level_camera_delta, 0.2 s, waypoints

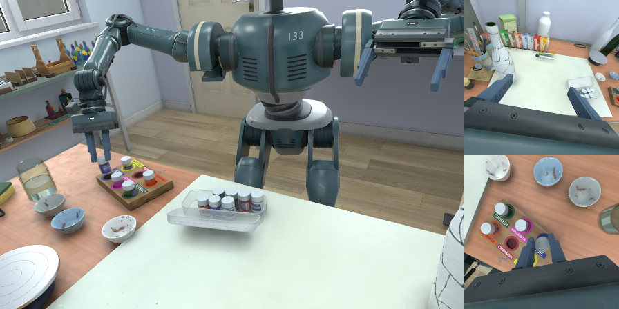R -411 421 821, 3 91 -42, -100 1 -5, 27. L 257 201 571, -50 53 -68, -79 3 61, 110. Base. Camera 501, -5 48 87, 99 11 0

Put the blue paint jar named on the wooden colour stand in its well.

R500510500500500500494 L500500500 B501500500
